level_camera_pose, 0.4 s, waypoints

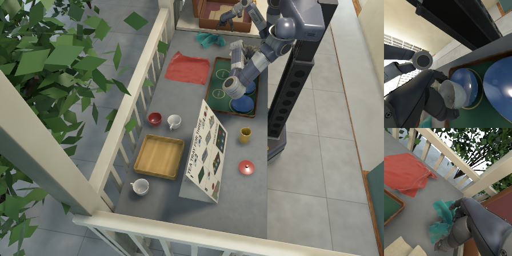R 224 1118 1608, 0 100 0, -99 0 17, 62, tips 15 -6 124, 15 99 125, 6 44 74, -10 40 66, -21 39 60. L 337 1171 1333, -14 94 31, -91 0 -41, 65, tips 15 -6 124, 24 -86 126, 6 -86 125, -10 -42 56, -22 -42 51. Base. Camera 1270, 0 82 57, 100 0 0
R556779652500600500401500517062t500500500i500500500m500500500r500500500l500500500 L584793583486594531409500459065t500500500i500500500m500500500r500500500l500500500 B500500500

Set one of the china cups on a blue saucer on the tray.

R556779652500600500401500517061i500499500m500500499r500500498l499500499 L592797587492594533403500477050t501482499i499510500m500509499l501501501
